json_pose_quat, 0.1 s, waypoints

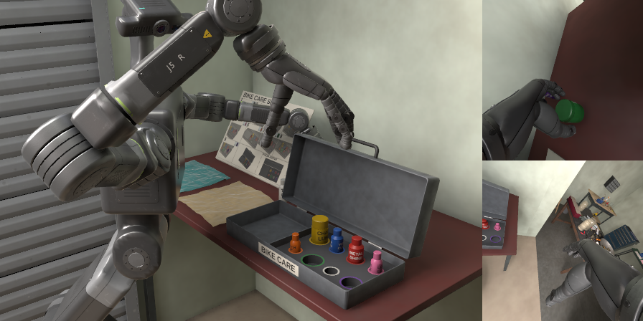R 315 -447 488, 0 0 -100, 100 0 0, 96, tips 15 -12 123, 21 106 124, 4 106 125, -13 107 122, -28 104 102. L 529 471 57, 3 8 -100, -95 32 0, 67, tips 15 -6 125, 24 -88 126, 6 -88 126, -10 -40 66, -21 -39 59. Base. Camera 206 -1221 736, 1 94 -34, 100 -2 -2
{"right": {"position": [0.315, -0.447, 0.488], "rotation": [0.001, 0.707, 0.707, 0.000], "gripper": 0.096, "thumb": [0.015, -0.012, 0.123], "index": [0.021, 0.106, 0.124], "middle": [0.004, 0.106, 0.125], "ring": [-0.013, 0.107, 0.122], "little": [-0.028, 0.104, 0.102]}, "left": {"position": [0.529, 0.471, 0.057], "rotation": [0.035, -0.584, 0.810, 0.026], "gripper": 0.067, "thumb": [0.015, -0.006, 0.125], "index": [0.024, -0.088, 0.126], "middle": [0.006, -0.088, 0.126], "ring": [-0.010, -0.040, 0.066], "little": [-0.021, -0.039, 0.059]}, "base": [0.000, 0.000, 0.000]}

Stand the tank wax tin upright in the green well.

{"right": {"position": [0.315, -0.446, 0.488], "rotation": [-0.001, 0.707, 0.707, 0.000]}, "left": {"position": [0.528, 0.471, 0.057], "gripper": 0.060, "thumb": [0.015, -0.009, 0.125], "index": [0.024, -0.084, 0.126], "middle": [0.006, -0.083, 0.126], "ring": [-0.010, -0.041, 0.066]}}
